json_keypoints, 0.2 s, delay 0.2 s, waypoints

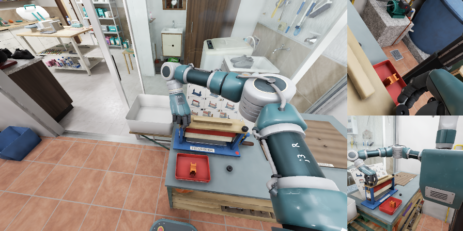R 503 25 201, -1 2 -100, -89 -46 0, 29, tips 15 25 124, 24 69 126, 7 69 125, -10 40 66, -21 39 59. Base. Camera 134 12 623, 69 10 -72, 14 -99 0
{"arm": {"points": [504.0, 23.3, 320.9, 524.9, 36.6, 200.9, 481.3, 14.0, 200.9], "thumb": [15.3, 24.7, 124.5], "index": [24.1, 68.9, 125.8], "middle": [6.8, 68.6, 125.3], "ring": [-9.8, 40.2, 65.8], "little": [-21.5, 39.1, 59.2]}, "base": [0.0, 0.0, 0.000]}

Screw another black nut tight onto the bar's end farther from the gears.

{"arm": {"points": [505.6, 22.3, 321.2, 526.9, 34.6, 201.3, 484.0, 12.3, 201.1], "thumb": [15.4, 24.6, 124.5], "index": [24.1, 68.3, 125.8], "middle": [7.0, 69.2, 125.3], "ring": [-10.0, 40.6, 64.4], "little": [-21.3, 39.2, 59.2]}, "base": [-0.1, 0.0, 0.000]}
